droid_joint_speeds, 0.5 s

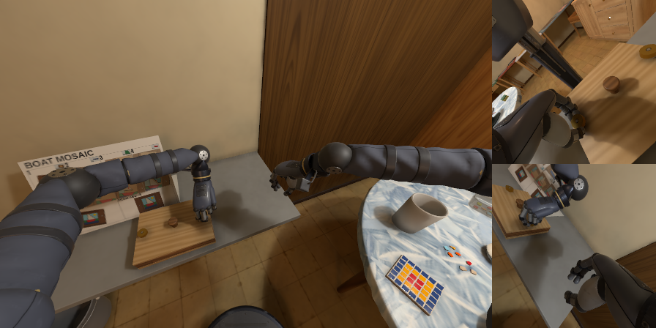R joints 101 53 -109 121 72 -44 30, 483 -125 174, 0 0 -100, 70 71 0, 21, tips 15 29 124, 24 64 125, 6 64 125, -10 40 66, -22 39 60. L joints 78 30 -96 79 113 -96 -124, 458 154 65, 0 -1 -100, 99 14 0, 20, tips 18 -28 124, 24 -65 126, 6 -60 125, -11 -43 56, -22 -42 51. Torso joints 700. Base. Camera 133 -2 617, 73 0 -68, -1 -100 0

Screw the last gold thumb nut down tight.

[0.00, 0.00, 0.00, 0.00, 0.00, 0.00, 0.00, 0.78, 0.000, 0.000, 0.000, 0.000, 0.000, 0.000, 0.000, 0.000, 0.000, 0.000, 0.000, 0.000, 0.000, 0.000, 0.000, 0.00, -0.04, 0.00, -0.01, -0.04, -0.06, -0.12, 0.95, -0.007, 0.000, 0.000, 0.000, 0.002, -0.002, 0.001, -0.002, 0.002, 0.000, 0.000, 0.000, 0.000, 0.000, 0.000, 0.000, 0.000, 0.000, 0.000]
